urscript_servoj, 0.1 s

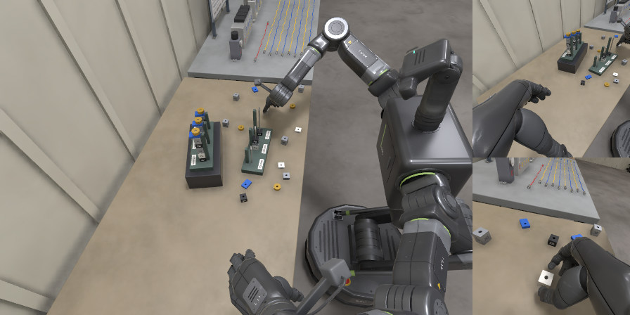R joints 130 39 -133 106 -103 95 -6, 529 -331 41, 41 -11 -91, -27 -96 0, 20, tips 15 22 125, 15 70 126, 6 43 74, -10 40 66, -21 39 59. L joints 133 63 -76 45 116 -115 -17, 436 484 334, -22 -37 -90, -87 50 0, 96, tips 15 12 123, 21 -106 124, 4 -106 125, -13 -107 122, -28 -104 102. Torso joints 191. Base. Camera 432 637 871, 17 -61 -77, -98 -18 -8
servoj([2.2715, 0.6785, -2.3148, 1.8570, -1.7949, 1.6531, -0.0993]) # right
rq_move(202) # right
set_thumb([0.015, 0.022, 0.125]) # right
set_index([0.015, 0.070, 0.126]) # right
set_middle([0.006, 0.043, 0.074]) # right
set_ring([-0.010, 0.040, 0.066]) # right
set_little([-0.021, 0.039, 0.059]) # right
servoj([2.3194, 1.0926, -1.3282, 0.7856, 2.0192, -2.0151, -0.3015]) # left
rq_move(0) # left
set_thumb([0.015, 0.012, 0.123]) # left
set_index([0.021, -0.106, 0.124]) # left
set_middle([0.004, -0.106, 0.125]) # left
set_ring([-0.013, -0.107, 0.122]) # left
set_little([-0.028, -0.104, 0.102]) # left
set_torso([0.191])
set_base([0.000, 0.000, 0.0000])

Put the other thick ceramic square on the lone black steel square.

servoj([2.1957, 0.7046, -2.2738, 1.8518, -1.8546, 1.6659, -0.0876]) # right
rq_move(222) # right
set_thumb([0.015, 0.027, 0.125]) # right
set_index([0.015, 0.062, 0.126]) # right
set_middle([0.006, 0.044, 0.074]) # right
set_ring([-0.010, 0.040, 0.065]) # right
servoj([2.3182, 1.0931, -1.3282, 0.7859, 2.0195, -2.0146, -0.3022]) # left
